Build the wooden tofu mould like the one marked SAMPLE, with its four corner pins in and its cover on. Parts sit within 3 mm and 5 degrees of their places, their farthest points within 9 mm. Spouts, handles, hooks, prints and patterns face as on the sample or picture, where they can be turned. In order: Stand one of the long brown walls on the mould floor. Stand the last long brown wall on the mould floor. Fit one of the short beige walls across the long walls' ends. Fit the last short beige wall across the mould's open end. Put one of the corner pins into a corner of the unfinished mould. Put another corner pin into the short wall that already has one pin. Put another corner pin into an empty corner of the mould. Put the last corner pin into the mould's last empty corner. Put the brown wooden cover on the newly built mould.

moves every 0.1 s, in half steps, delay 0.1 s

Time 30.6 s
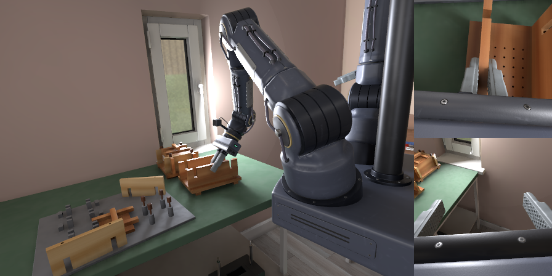C513 R633507492425536556557492582110e628435427 L497575443442577473458500591011e524464418

hold
L499502499500500500516
L499500499500500500520
hold
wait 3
L501498499
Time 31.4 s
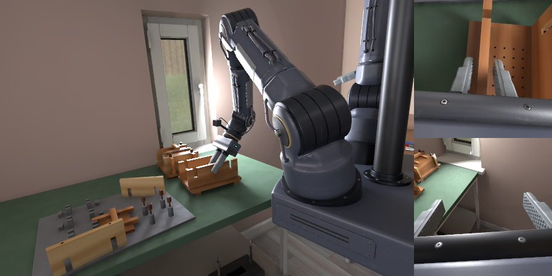C513 R633507492425536556557492582110e628435427 L496575443442577472458500591031e524464418

L501494499
L500476497
L493454496
L468440492500506500500
L435438487500514500500
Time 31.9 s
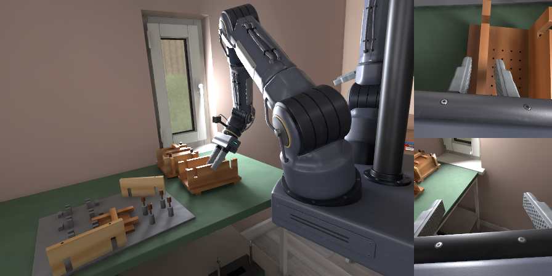C513 R633507492425536556557492582110e628435427 L495569443442577473458500591031e523459413

L404452481500520500500
L393470478500524500500
L389484480501524499500
L387490481501526499500
L387494481500526500500
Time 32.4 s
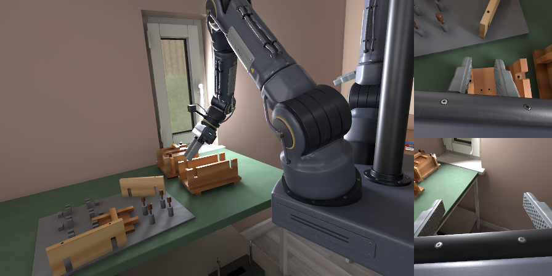C513 R633507492425536556557492582110e628435427 L470560439439577484476500597031e512454399

L386494479500526500500
L386498479501526499500
L389502480501526499500
L406514483500520500500
L422526486501514501500
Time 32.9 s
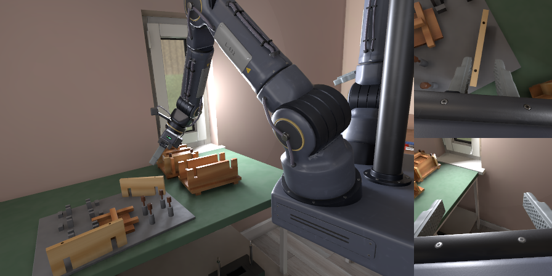C513 R633507492425536556557492582110e628435427 L441560434438578498498501600031e501456390

L455536491501508501500
L482534495e490520521
L499518499e500510517
L503506500e500504508
L501500499500500500500e500500503
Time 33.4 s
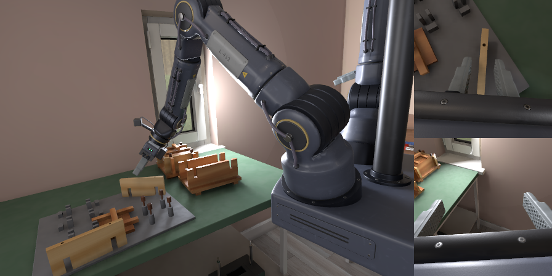C513 R633507492425536556557492582110e628435427 L433567433437578502503500600031e497460393

hold
hold
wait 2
L503498497
hold
hold
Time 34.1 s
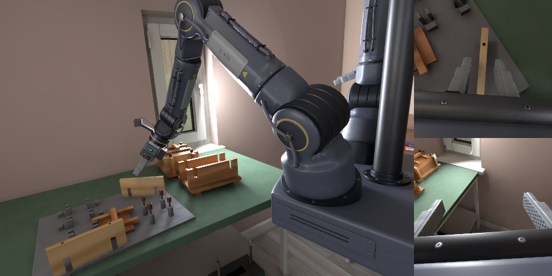C513 R633507492425536556557492582110e628435427 L433568433437578502503500600031e498460393

hold
L501516499
L501532501
L500544500
L500540500
L503534497
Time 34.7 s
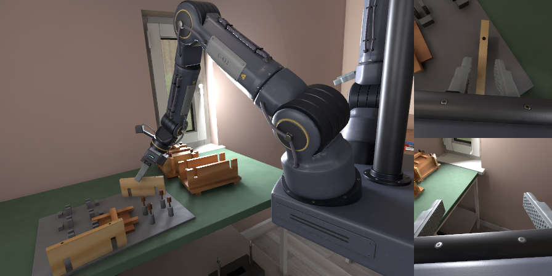C513 R633507492425536556557492582110e628435427 L433575433437578502503500600031e496464398

L503526497
hold
hold
L501498499
L501500499500500500469
hold
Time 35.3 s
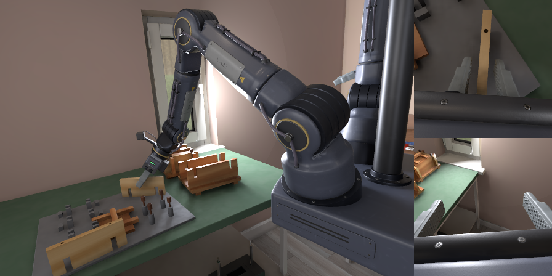C513 R633507492425536556557492582110e628435427 L433579433437578502503500600031e495466400

hold
hold
hold
hold
L501492499
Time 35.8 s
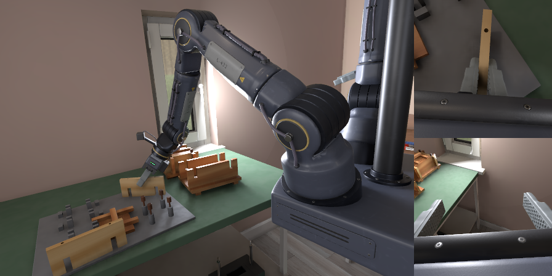C513 R633507492425536556557492582110e628435427 L433579433437578502503500600011e495467400

L501480499
L500462500
L499446499
L500430497
L501426499
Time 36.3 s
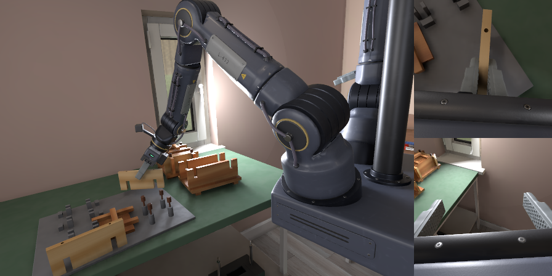C513 R633507492425536556557492582110e628435427 L433569433437578502503500600011e497460394

L501434499
L501456499
L500474500
L500488500
hold
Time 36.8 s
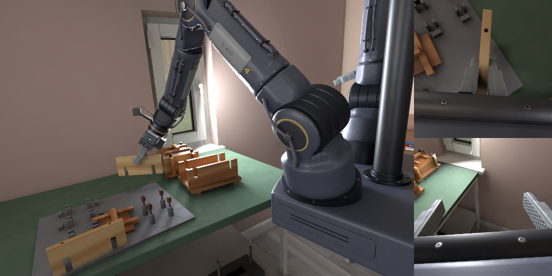C513 R633507492425536556557492582110e628435427 L433558433437578502503500600011e500455388

hold
hold
L513482502500502500500
L527468508500506500500
L553468521500516500500
L576480533500528500500
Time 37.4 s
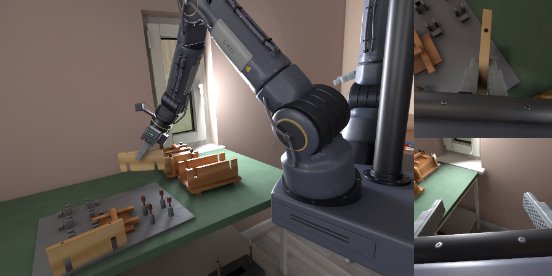C513 R633507492425536556557492582110e628435427 L438554435437578505508501600011e502452385

L587488538501538499500
L588494537501540499500
L588496537501540499500
L590496538500542500500
L587496536500540500500
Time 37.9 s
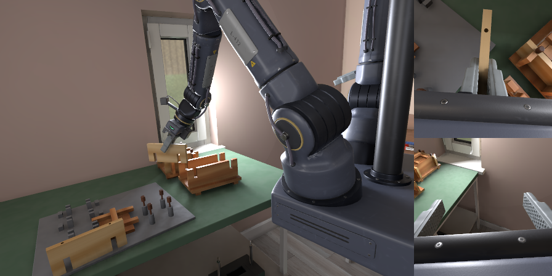C513 R633507492425536556557492582110e628435427 L461552445443578526542500591011e509447381

L588496534500540500500
L586494534501540499500
L587494536501540499500
L590494536500540500500
L588496534500540500500
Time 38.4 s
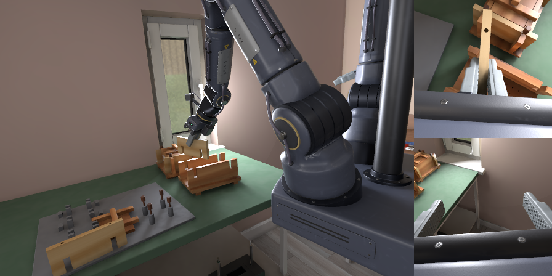C513 R633507492425536556557492582110e628435427 L483551454456578544571500570011e512445379

L590496533501542499500
L587498533501540499500
L584504530500534500500
L577512528500526500500
L551520518500514500500
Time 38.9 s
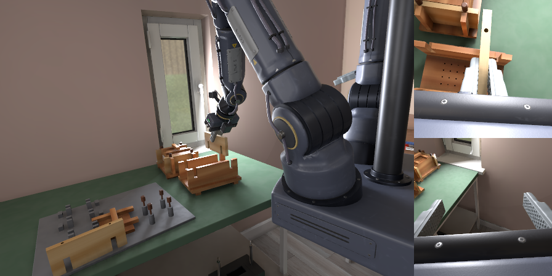C513 R633507492425536556557492582110e628435427 L505552463472578556590500545011e514445382

L528526509
L510518502
L501506499501500499500
hold
hold
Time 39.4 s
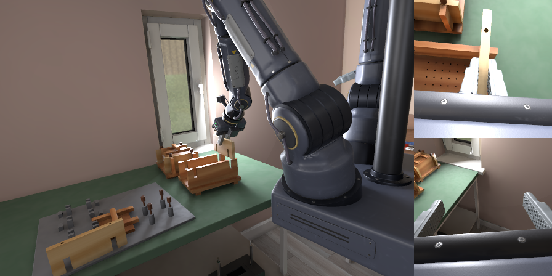C513 R633507492425536556557492582110e628435427 L509556464474578557591499542011e512447386

L500504497
L500508497
L500512497
L500516497
L500524497
